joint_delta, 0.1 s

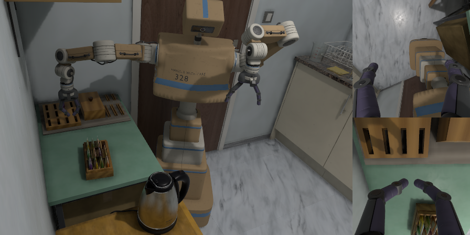R joints 112 24 101 93 70 18 38, 245 -615 116, 0 2 -100, -39 92 2, 10, tips 0 -14 145, 0 13 146. L joints 146 23 -112 101 -84 48 -109, 352 209 339, 0 0 -100, 0 -100 0, 126, tips 0 75 146, 0 -74 147. Torso joints 435. Base. Camera 1469 -153 937, -84 5 -54, 0 99 10

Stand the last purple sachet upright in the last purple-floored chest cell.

R502577465476510500434501t500500500i500500500 L500500500500500500500500 B500500500
